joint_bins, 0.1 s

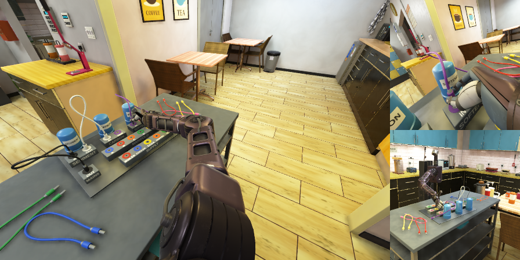R joints 27 77 -39 59 15 -14 141, 516 -677 72, 87 3 -50, 9 -99 9, 3, tips 13 29 105, 13 50 106, 6 38 52, -8 36 47, -19 35 43. Torso joints 631. Base. Head -78 37. Camera 68 -89 506, 16 -78 -60, -98 -20 0

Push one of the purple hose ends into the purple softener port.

125 127 132 128 123 128 130 2 128 128 128 128 128 128 128 128 128 128 128 128 128 128 128 128 128 128 128 128 128
